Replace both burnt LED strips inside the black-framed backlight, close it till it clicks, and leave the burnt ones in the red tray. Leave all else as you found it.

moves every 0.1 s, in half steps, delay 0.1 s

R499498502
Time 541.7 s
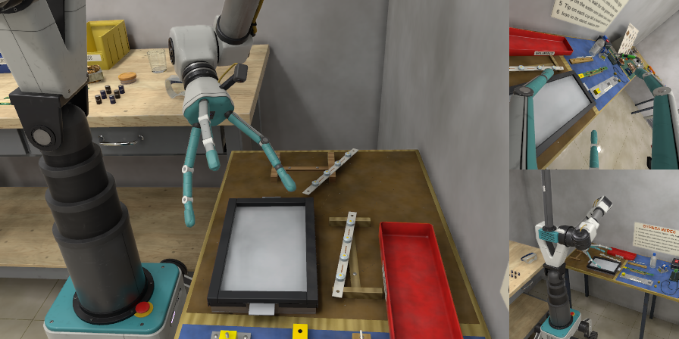C532 R485592389524550416410479462175t500404700i583548700m417548700e499492397

R502498507503502499500t500506500i495497500m505497500
R506498513508506496500t500512500i490494500m510494500
R516498525520512492500t500512500i490494500m510494500
R526500540532520489500t500511500i491495500m509495500
R539502555547528483500t500511500i490495500m510495500
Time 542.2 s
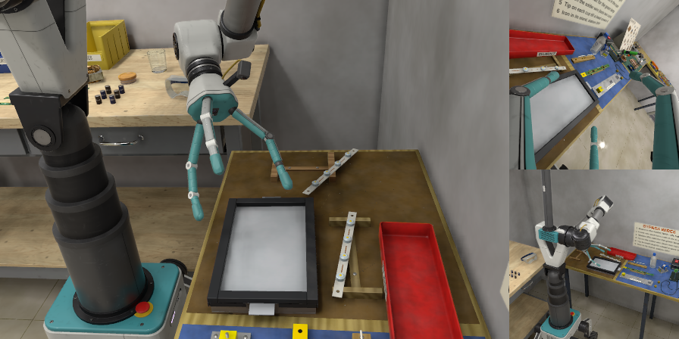C532 R487593393521556420407486466151t500418700i571541700m429541700e498490393

R549504568559536479500t500511500i491495500m509495500
R559504577569542475500t500511500i491495500m509495500
R560504580576544475500t500511500i491494500m509494500
R560506580578546474500t500511500i491494500m509494500
R558506579579546472500t500511500i490494500m510494500e461514381
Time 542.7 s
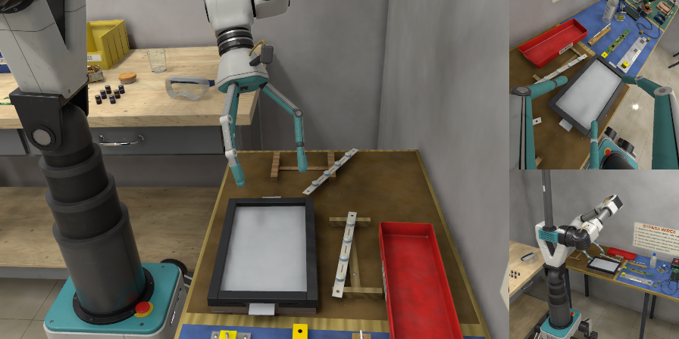C532 R498596410513586450401512494115t500437700i556532700m444532700e493486372

R558512579576548473500t500511500i490495500m510495500e463526392
R559516582576550475500t500511500i490495500m510495500e466538404
R558524584566548482500t500512500i490494500m510494500e478548432
R557532581555546489500t500512500i490494500m510494500e492560459
R552542577541540498500t500512500i490494500m510494500e507562488
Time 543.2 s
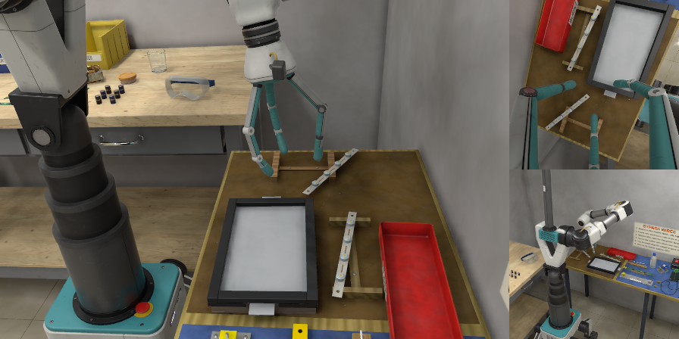C532 R511601429518598492409519537079t500456700i540523700m459523700e488494355

R547546569528536506500t500512500i490494500m510494500
R543550563516530515500t500512500i489494500m511494500
R540554558507526522500t500513500i489494500m511494500
R535552549502522524500t500513500i489494500m511494500
R526544538499516521500t500506500i489493500m511494500
